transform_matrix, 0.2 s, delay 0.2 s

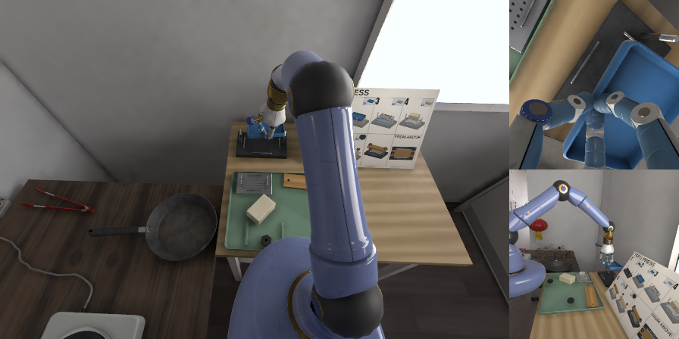R 611 128 131, 9 15 -98, 99 8 10, 0, tips 0 -8 145, 5 4 146, -5 4 146. Base. Camera 11 154 773, 56 2 -83, 3 -100 0
matrix: -0.092 0.992 0.089 0.611 0.986 0.078 0.150 0.128 0.142 0.102 -0.985 0.131; gripper: 0.000; thumb: 0.000 -0.008 0.145; index: 0.005 0.004 0.146; middle: -0.005 0.004 0.146
base: 0.000 0.000 0.000

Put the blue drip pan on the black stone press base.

matrix: -0.006 0.994 0.112 0.630 0.988 -0.012 0.155 0.138 0.155 0.111 -0.982 0.069; gripper: 0.045; thumb: 0.000 0.023 0.122; index: -0.030 -0.017 0.107; middle: 0.030 -0.017 0.107
